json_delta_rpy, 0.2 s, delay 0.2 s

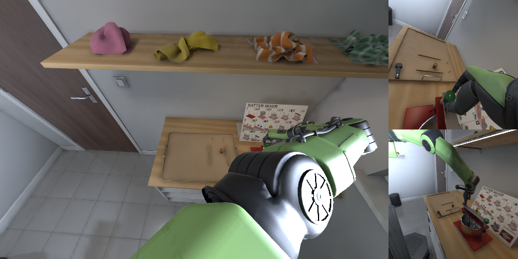R 121 -659 194, 0 1 -100, 98 21 0, 14, tips 16 27 124, 15 67 125, 6 45 69, -10 41 61. Base. Head -41 53. Camera 106 -50 875, 46 -40 -80, -65 -76 0

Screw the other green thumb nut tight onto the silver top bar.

{"arm": {"grip": 0.12, "thumb": {"thumb_x": -12.0, "thumb_y": 6.4, "thumb_z": 0.0}, "index": {"index_x": 12.0, "index_y": -5.8, "index_z": -0.1}}}
